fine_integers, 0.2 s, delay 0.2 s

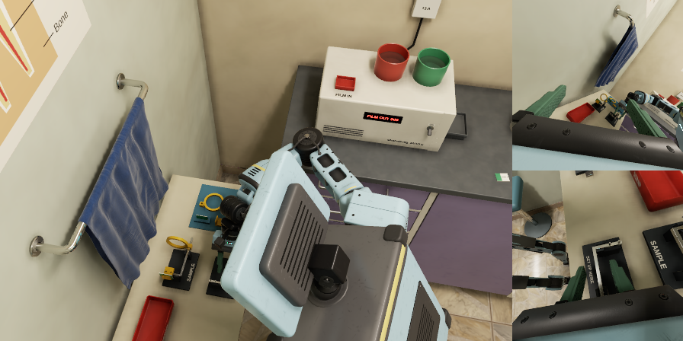R 434 -90 47, -10 60 -79, 99 17 0, 44. L 422 435 338, 65 -76 -7, -71 -64 29, 110. Base. Camera 114 406 1426, 23 -52 -82, -93 -37 -2
43361,-9006,4697,-16697,-19734,-5681,4368,42238,43511,33779,18006,-5184,14621,11000,0,0,0

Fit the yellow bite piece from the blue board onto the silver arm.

43496,-9794,6215,-16978,-19539,-5769,4368,42238,43511,33775,18005,-5183,14620,11000,-19,2,-2
